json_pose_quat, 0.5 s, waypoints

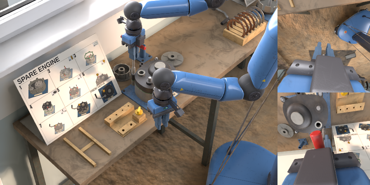R 634 23 209, 0 0 -100, 45 89 0, 10. L 441 355 187, 0 0 -100, -74 -67 0, 19. Base. Camera 245 1430 1402, 18 -70 -70, -97 -25 0
{"right": {"position": [0.634, 0.023, 0.209], "rotation": [0.001, 0.229, 0.973, 0.000], "gripper": 0.010}, "left": {"position": [0.441, 0.355, 0.187], "rotation": [0.000, -0.915, 0.404, 0.001], "gripper": 0.019}, "base": [0.000, 0.000, 0.000]}

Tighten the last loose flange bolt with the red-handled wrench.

{"right": {"position": [0.635, 0.023, 0.201], "rotation": [0.002, 0.225, 0.974, 0.000], "gripper": 0.000}, "left": {"rotation": [0.000, -0.913, 0.408, -0.001]}}
